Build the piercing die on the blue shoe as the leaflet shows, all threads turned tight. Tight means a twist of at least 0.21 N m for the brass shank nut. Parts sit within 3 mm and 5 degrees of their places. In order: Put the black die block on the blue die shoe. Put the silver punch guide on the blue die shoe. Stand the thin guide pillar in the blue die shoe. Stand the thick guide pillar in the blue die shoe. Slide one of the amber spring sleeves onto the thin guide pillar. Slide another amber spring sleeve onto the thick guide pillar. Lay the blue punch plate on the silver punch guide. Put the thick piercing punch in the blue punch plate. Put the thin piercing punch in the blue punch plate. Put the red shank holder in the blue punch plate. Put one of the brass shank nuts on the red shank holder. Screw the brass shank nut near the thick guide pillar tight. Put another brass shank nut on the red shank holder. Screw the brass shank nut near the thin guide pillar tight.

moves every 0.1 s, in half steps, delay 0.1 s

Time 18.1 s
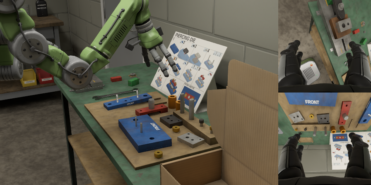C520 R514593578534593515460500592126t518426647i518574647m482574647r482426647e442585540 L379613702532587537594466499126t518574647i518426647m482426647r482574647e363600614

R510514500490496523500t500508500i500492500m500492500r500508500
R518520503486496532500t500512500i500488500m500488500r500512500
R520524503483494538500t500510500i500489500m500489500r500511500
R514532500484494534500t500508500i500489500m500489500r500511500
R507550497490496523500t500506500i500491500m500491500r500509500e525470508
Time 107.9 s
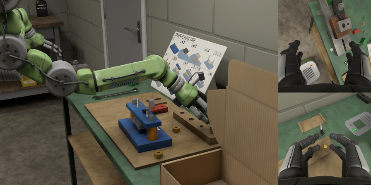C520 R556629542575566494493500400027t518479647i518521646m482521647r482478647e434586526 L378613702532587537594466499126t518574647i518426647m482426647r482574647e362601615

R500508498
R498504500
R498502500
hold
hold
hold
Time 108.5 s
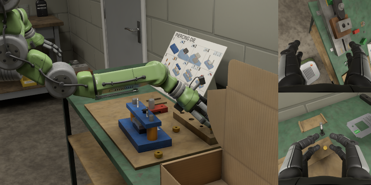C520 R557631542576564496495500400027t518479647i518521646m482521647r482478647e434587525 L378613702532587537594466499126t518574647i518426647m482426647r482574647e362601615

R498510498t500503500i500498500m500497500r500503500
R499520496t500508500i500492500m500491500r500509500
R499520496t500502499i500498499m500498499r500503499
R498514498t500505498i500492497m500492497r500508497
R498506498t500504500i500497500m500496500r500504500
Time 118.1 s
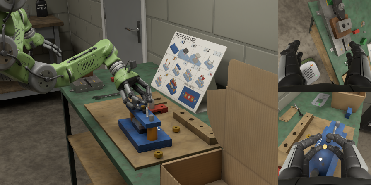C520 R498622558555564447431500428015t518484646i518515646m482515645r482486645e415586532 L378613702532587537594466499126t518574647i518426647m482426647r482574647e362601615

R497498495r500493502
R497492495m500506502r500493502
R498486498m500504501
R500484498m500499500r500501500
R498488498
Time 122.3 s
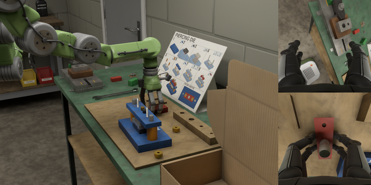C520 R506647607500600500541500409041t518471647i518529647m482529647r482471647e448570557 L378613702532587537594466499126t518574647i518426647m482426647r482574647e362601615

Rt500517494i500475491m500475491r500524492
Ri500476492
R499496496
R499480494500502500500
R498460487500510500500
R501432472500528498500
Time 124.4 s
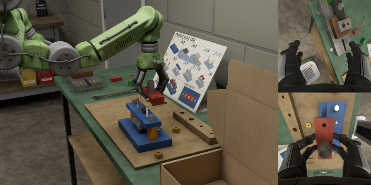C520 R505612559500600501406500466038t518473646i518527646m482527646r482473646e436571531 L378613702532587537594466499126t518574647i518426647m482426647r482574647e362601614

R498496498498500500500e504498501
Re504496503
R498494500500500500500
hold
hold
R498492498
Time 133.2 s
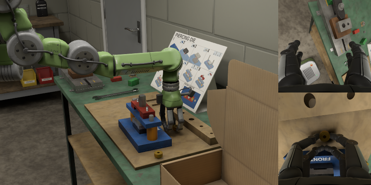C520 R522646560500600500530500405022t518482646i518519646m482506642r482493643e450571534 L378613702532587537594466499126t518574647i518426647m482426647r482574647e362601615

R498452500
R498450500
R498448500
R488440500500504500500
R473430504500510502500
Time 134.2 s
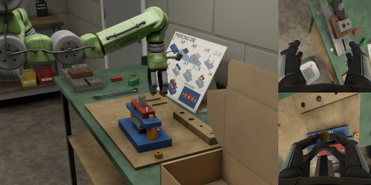C520 R509611563501600501511500401022t518482646i518519646m482506642r482493643e440563533 L378613702532587537594466499126t518574647i518426647m482426647r482574647e362601615

R407478523499538504500
R407506523500540502500e441532490 Le498500500
R415524520500536502500
R441536512500524502500
R469540505500512502500
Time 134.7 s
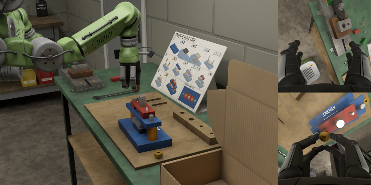C520 R486609569501600500479500402022t518482646i518519646m482506642r482493643e423567530 L378613702532587537594466499126t518574647i518426647m482426647r482574647e362601615

R487528502
R496512497
hold
R498500498
hold
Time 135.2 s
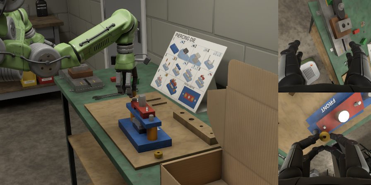C520 R484615570500600500475500403022t518482646i518519646m482506642r482493643e421571529 L378613702532587537594466499126t518574647i518426647m482426647r482574647e362601615

hold
R498500498
hold
hold
hold
R509498493
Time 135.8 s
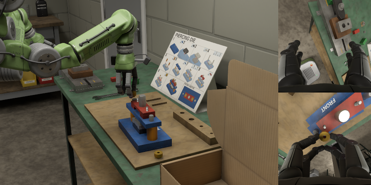C520 R483615570500600500475500403022t518482646i518519646m482506642r482493643e421571529 L378613702532587537594466499126t518574647i518426647m482426647r482574647e362601615

R520500491
R522502492
R515504493
R507506495
R501510496
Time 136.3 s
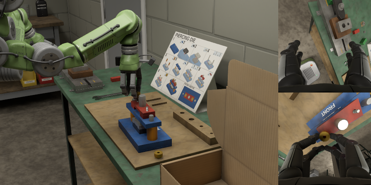C520 R488616569500600500476500403022t518482646i518519646m482506642r482493643e424571530 L378613702532587537594466499126t518574647i518426647m482426647r482574647e362601615

R498510498
R498510500500508500500
R501506504500540500500
R505502509500576500500
R509500510500598500500
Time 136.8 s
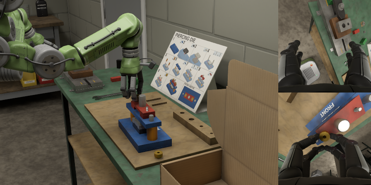C520 R488618569500600500463500407022t518482646i518519646m482506642r482493643e424573530 L378613702532587537594466499126t518574647i518426647m482426647r482574647e362601615

R511500508500606500500
R513500504500608500500
R514500502500610500500
R514500498500610500500
R515500494502608500500e513506504
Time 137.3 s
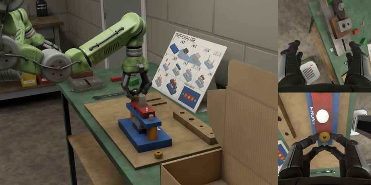C520 R492618572500600500402500479022t518481646i518519646m482506642r482493643e429578533 L378614702532587537594466499126t518574647i518426647m482426647r482574647e362601615

R514500492502602500500e510500502
R510500490500592500500e508496499
R503500492500556500500e506498501
R499500496500518500500e502500500
hold
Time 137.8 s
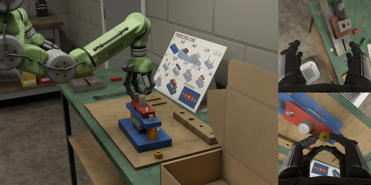C520 R495618571500600500419500559022t518481646i518519646m482506642r482493643e431578534 L378613702532587537594466499126t518574647i518426647m482426647r482574647e362601615

R496500497500500500500
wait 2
R498498498t500509497i500488496m500497499r500503499
R498496500t500503499i500496499m500499500r500501500
Rt500499500i500501500m500501500r500499500
Rt500499500i500501500m500501500r500499500
R498496498t500498500i500502500m500502500r500498500
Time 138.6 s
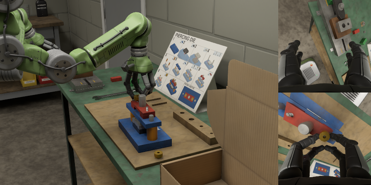C520 R495618571500600500420500560025t518480647i518521647m482507643r482492643e431578534 L378613702532587537594466499126t518574647i518426647m482426647r482574647e362601615

Rt500498500i500502500m500503500r500497500
Rt500495500i500505500m500509501r500491501
R498496498i500505500m500514503r500487503
R498490498i500503500m500514503r500488503
R498484498m500510503r500491502
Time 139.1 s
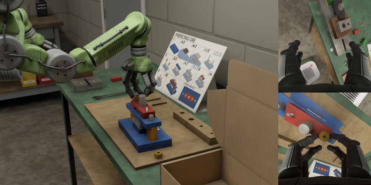C520 R495617571500600500420500560035t518475647i518526647m482517644r482482645e431578534 L378613702532587537594466499126t518574647i518426647m482426647r482574647e362601615

R498482498m500506502r500495501e500480500 Le500502500
R498484498r500497501e502480500
Rm500502500e504490501
Rr500499500
Rr500499500
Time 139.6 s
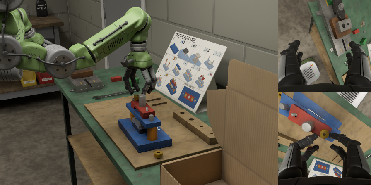C520 R495614571500600500420500560036t518474647i518526647m482525647r482475647e432574534 L378613702532587537594466499126t518574647i518426647m482426647r482574647e362601615

R498498498
R498498500500492500500t500503500i500497500m500497500r500503500
R492498501500452500500t500509500i500492500m500492500r500509500
R485498504500410500500t500512500i500488500m500488500r500512500
R481498503500392500500t500512500i500488500m500488500r500512500
R482498499500386500500t500504499i500495499m500495499r500505499
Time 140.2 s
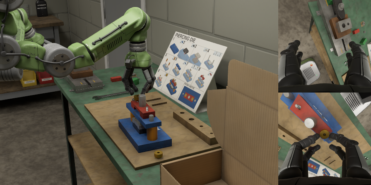C520 R494614572500600500404500529022t518482647i518520647m482519647r482481647e430572534 L378613702532587537594466499126t518574647i518426647m482426647r482574647e362601615

R483498493502386500500t500511495i500484493m500484493r500516493
R483498491502388500500t500502500i500497500m500497500r500503500
R484500487500388498500t500506498i500491497m500492497r500508497
R486500485500386498500t500510495i500486493m500486493r500515493
R491502484500386500500t500499501i500501501m500501501r500500501e489498492
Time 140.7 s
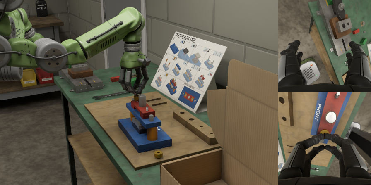C520 R489614570500600500429500429000t518492645i518508645m482508645r482493645e425568531 L378613702532587537594466499126t518574647i518426647m482426647r482574647e362601615

R493504483500396500500t500499501i500501501m500501501r500499501
R498510489500442500500t500497502i500504502m500503502r500497502
R500514498500496500500t500498501i500504502m500503502r500496502
R501514506500554500500t501496502
R502514511500598502500r500498501
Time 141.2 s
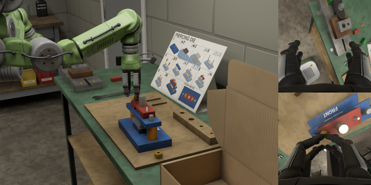C520 R488614568501600501488501401000t518493645i518508645m482509646r482492646e423567529 L378613702532587537594466499126t518574647i518426647m482426647r482574647e362601615

R508514512499616504500t501494503i500504502
R512514510501620504500i500505503
R513514506502620502500t500493503
R513514504502620502500t500492504i500505504
R516514501501620504500i500506504
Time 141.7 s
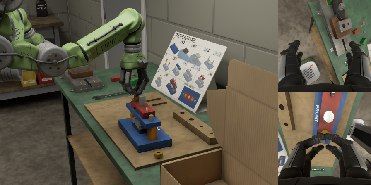C520 R491614571502600500409502458000t518493645i518508645m482510647r482490647e427573532 L378613702532587537594466499126t518574647i518426647m482426647r482574647e362602615

R517514497501620504500t501492504i500507504
R515516493502620502500t501492504i500509504e514514502
R514514490502614502500t501491504e508508499
R508506491502576502500i500510504e506502499
R501498494t500491504i500510504e502498498
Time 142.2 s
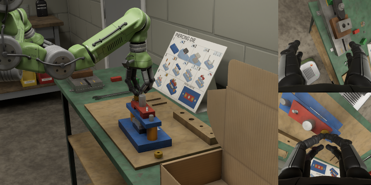C520 R495614571501600500421501561000t519492646i518507646m482510647r482490647e432575534 L378613702532587537594466499126t518574647i518426647m482426647r482574647e362601615

R494496499502470500500t500491503i500510503e494490497 Le500498498
R487498504502424500500t500495501
R483500503500402500500t500504498i500505501
R482500501500398498500t499507497i500503500
R482498499500398498500i500495498
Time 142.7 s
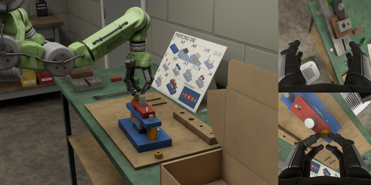C520 R494614571500600500405500530018t519483649i518517649m482510647r482490647e430572533 L378613702532587537594466499126t518574647i518426647m482426647r482574647e362601615

R482498497500398500500i500493498
R485500493500398500500i500494498
R487500492500398500500
R488498490500398500500
R488498486500398500500e487494492
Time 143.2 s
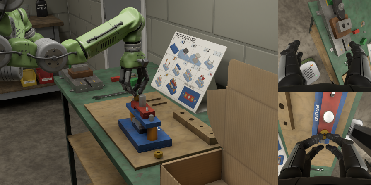C520 R490614571500600500421500438006t518489647i518511647m482510647r482490647e426568531 L378613702532587537594466499126t518574647i518426647m482426647r482574647e362601615

R491502484500398500500e491504492
R495506483500406500500e491498492
R498510489500448500500e495498495
R498516498500500500500e498506500
R501518506500556502500e505514505
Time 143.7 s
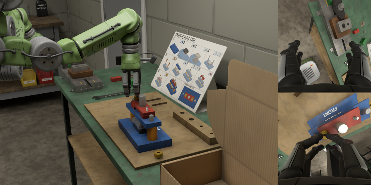C520 R488614568501600500491500400005t518489647i518510646m482510647r482490647e423567529 L378613702532587537594466499126t518574647i518426647m482426647r482574647e362601615

R504516511502598502500
R506516511501614504500t501500501
R510516512501620504500
R513516508499620504500
R513516504501620504500i500499501
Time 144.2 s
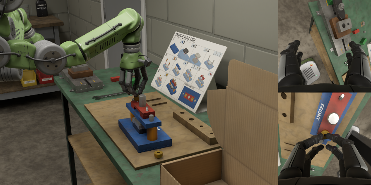C520 R490614571502600501421502439005t518490646i518511646m482510647r482490647e426571531 L378613702532587537594466499126t518574647i518426647m482426647r482574647e362602615

R514518500501620504500
R515518496501620504500
R514518492502620502500
R512516492502614502500t500499501e508516499
R507506493502578502500e506502499
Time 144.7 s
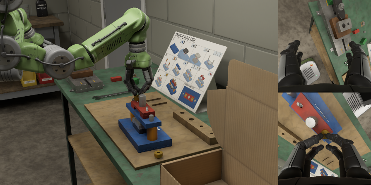C520 R495614571501600500410501543004t519490646i518510646m482510647r482490647e431575534 L378613702532587537594466499126t518574647i518426647m482426647r482574647e362602615

R501498496502530502500i500501502e500492498 Le500500498
R494496501502470500500
R487496506502422500500i500501501
R481498505502402500500t500500499
R482498501500398500500i500501499
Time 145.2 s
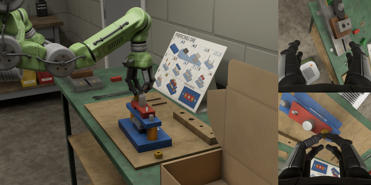C520 R495614571500600500412500548005t519489647i518510648m482510647r482490647e431573534 L379613702532587537594466499126t518574647i518426647m482426647r482574647e362601615

R484498497500400498500
R484500497500400500500i500500499
R485500493500398500500
R485498491500398500500
R486498487500398500500
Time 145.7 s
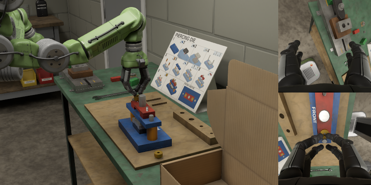C520 R491614571500600500411500455005t519489646i518510647m482510647r482490647e427569532 L378613702532587537594466499126t518574647i518426647m482426647r482574647e362601615

R488500486500398500500
R493502485502398500500
R494506485502406500500
R496512489500448500500
R498516498500500500500
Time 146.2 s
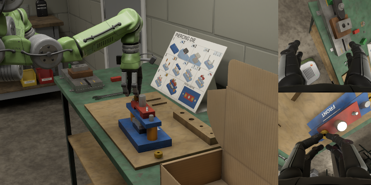C520 R488614568500600500485500401005t519489646i518510646m482510647r482490647e423564529 L378613702532587537594466499126t518574647i518426647m482426647r482574647e362601615

R501516506500554500500
R504516511500596502500t500500501
R508516512499616504500i500501501
R510516510501620504500
R513516508501620504500
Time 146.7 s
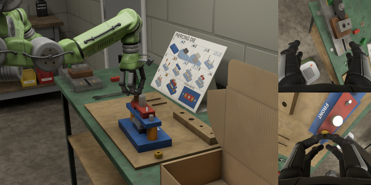C520 R489614570501600500436501423005t518490646i518510646m482510647r482490647e425568531 L378613702532587537594466499126t518574647i518426647m482426647r482574647e362601615

R513516504501620504500
R514516500502620502500i500500502
R515516496502620502500
R513516494501622504500
R514518492501614504500
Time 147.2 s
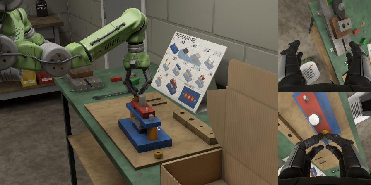C520 R494614571501600500403501522004t518490646i518510646m482510647r482490647e430573533 L378613702532587537594466499126t518574647i518426647m482426647r482574647e362601615

R507518493502570502500
R501518496502526500500i500503502
hold
hold
R498506498502508502500
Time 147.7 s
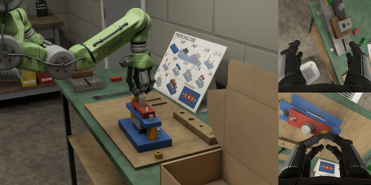C520 R496614570501600500428501569004t518489647i518509646m482510647r482490647e432575534 L378613702532587537594465499126t518574647i518426647m482426647r482574647e362601615

R498498500502504502500i500504502
R495496503502466500500t501500501
R489496506502424498500i500504501
R483498505500404498500t500500499
R480498501500398500500i500501500
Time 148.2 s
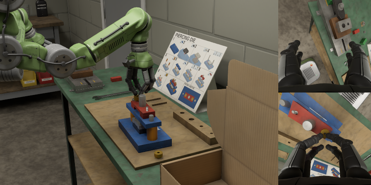C520 R495614571500600500412500548006t519489648i518512648m482510647r482490647e431573534 L379613702532587537594466499126t518574647i518426647m482426647r482574647e362601615

R482498499500398500500i500499499
R484498497500398500500i500498499e483478491 Le500502500
R487500494500398500500e481478491
R486500489502398500500
R486500487502398500500
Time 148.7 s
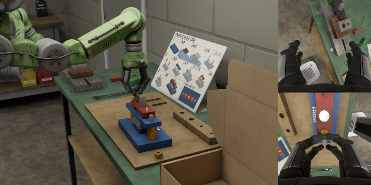C520 R491614571500600500411500455006t519489646i518511647m482510647r482490647e427568532 L378613702532587537594466499126t518574647i518426647m482426647r482574647e362601615

R488500486500398500500e489502492
R493502485500398498500e491508492
R495506483500406500500e490494490 Le500504502
R498510489500448500500e493492495
R498516498500500500500
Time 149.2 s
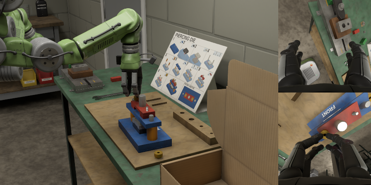C520 R488614568500600500485500401005t519489646i518510647m482510647r482490647e423567529 L378613702532587537594466499126t518574647i518426647m482426647r482574647e362602615

R501516506500554500500
R504516513500596502500t500500501
R508516514501616504500
R512516512501620504500
R513516508501620504500
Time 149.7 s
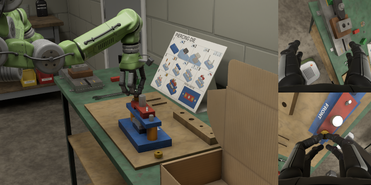C520 R489615570501600500436501423005t518490646i518511646m482510647r482490647e425569531 L378613702532587537594465499126t518574647i518426647m482426647r482574647e362602615

R513516504502620502500
R516516501502620502500
R516516499501620504500i500500502
R515516494502620502500
R514514492502612502500t500498501
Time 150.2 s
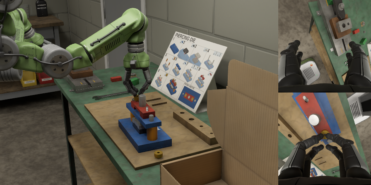C520 R494615571501600500403501523004t518490646i518510646m482510647r482490647e430574534 L378613702532587537594465499126t518574647i518426647m482426647r482574647e362602615

R509506493502576502500
R503498496e499494496 Le500500502
R496496501502472500500i500503502e491482494 Le500500502
R489496506502424498500i500503501
R483498505502402498500t500501500
